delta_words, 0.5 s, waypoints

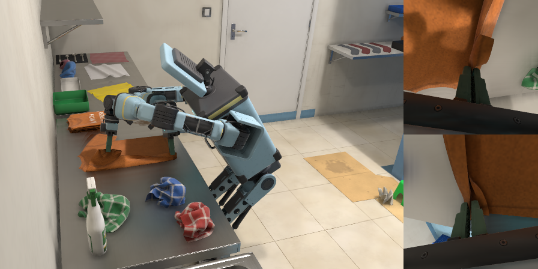R -107 952 1637, 14 89 -44, -29 46 84, 5. L -389 907 1574, -11 93 -36, 29 -32 -90, 3. Base. Camera 1887, 2 46 89, 100 -3 0

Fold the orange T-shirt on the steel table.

R left 3 away 10 tipnear 6 tipright 2 open 2 L left 10 down 11 away 33 tipnear 5 cw 1 tipleft 1 close 2 B500500500
